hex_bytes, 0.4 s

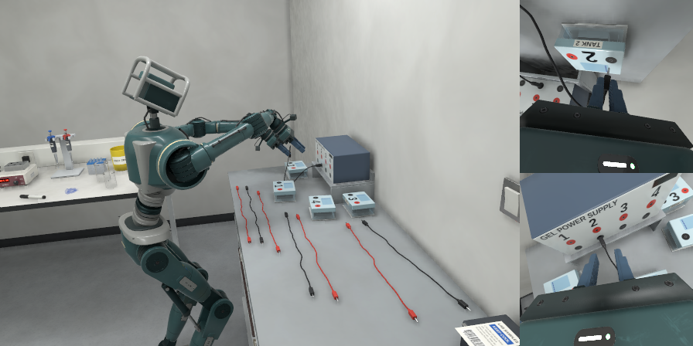R 156 569 1847, 69 72 -8, -11 -1 -99, 30. L 101 655 2066, 71 70 -9, 13 0 99, 11. Base. Camera 765, -2 34 94, 100 6 0

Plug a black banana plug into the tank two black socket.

800800800800800800BAB85580A831800800800FF2800800800
